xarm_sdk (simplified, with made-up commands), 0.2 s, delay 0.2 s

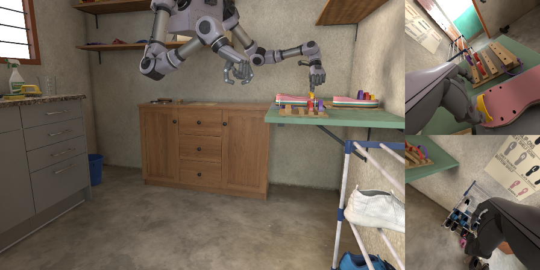R 439 -300 1016, 0 0 -100, 94 34 0, 12, tips 15 27 108, 23 65 110, 5 44 74, -11 40 66, -27 38 59. L 499 437 973, 0 -2 -100, -47 88 -1, 46, tips 14 -5 124, 24 -87 126, 5 -43 74, -11 -40 66, -27 -38 59. Base. Camera 928 -1146 1049, -59 78 -22, 79 61 0
right.set_servo_cartesian([439.4, -299.7, 1015.8, -179.9, -0.1, 109.9])
right.set_gripper_position(106)
right.move_thumb(15.3, 27.4, 108.3)
right.move_index(22.5, 65.1, 110.1)
right.move_middle(5.0, 43.7, 74.0)
right.move_ring(-11.3, 39.7, 65.8)
right.move_little(-27.1, 37.6, 59.4)
left.set_servo_cartesian([498.6, 437.4, 973.4, -179.3, -0.6, -151.7])
left.set_gripper_position(405)
left.move_thumb(14.4, -4.6, 124.3)
left.move_index(24.1, -87.1, 125.8)
left.move_middle(5.0, -43.5, 73.7)
left.move_ring(-11.3, -40.4, 65.8)
left.move_little(-27.1, -37.6, 59.2)
base.move(0.0, 0.0, 0.0)

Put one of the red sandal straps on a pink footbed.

right.set_servo_cartesian([439.5, -300.2, 1016.0, -180.0, -0.1, 109.9])
right.set_gripper_position(110)
right.move_thumb(15.3, 27.3, 108.1)
right.move_index(22.6, 65.1, 110.0)
right.move_middle(5.0, 43.7, 74.1)
right.move_ring(-11.4, 39.7, 65.9)
right.move_little(-27.3, 37.5, 58.9)
left.set_servo_cartesian([519.1, 343.0, 976.0, -179.4, -0.5, -152.2])
left.set_gripper_position(397)
left.move_thumb(15.4, -5.6, 124.3)
left.move_index(23.6, -87.4, 125.8)
left.move_middle(5.0, -43.7, 73.6)
left.move_ring(-11.5, -40.4, 65.2)
left.move_little(-27.1, -37.6, 59.3)
